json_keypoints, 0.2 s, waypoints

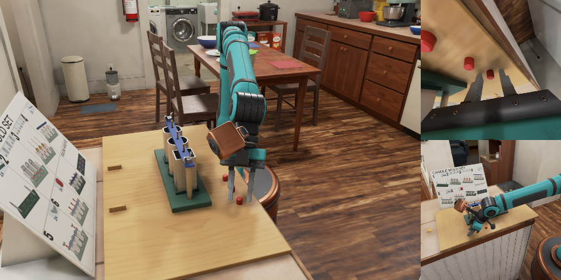R 862 -21 31, 55 -11 -83, 20 98 0, 36. Base. Camera 1549 -106 537, -89 1 -45, 2 100 -1
{"arm": {"points": [796.2, -8.1, 131.2, 856.1, -48.5, 31.4, 867.2, 6.0, 31.6]}, "base": [0.0, 0.0, 0.000]}

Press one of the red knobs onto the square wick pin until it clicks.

{"arm": {"points": [796.6, -8.5, 129.4, 856.5, -48.9, 29.6, 867.6, 5.6, 29.7]}, "base": [0.2, 0.0, 0.000]}
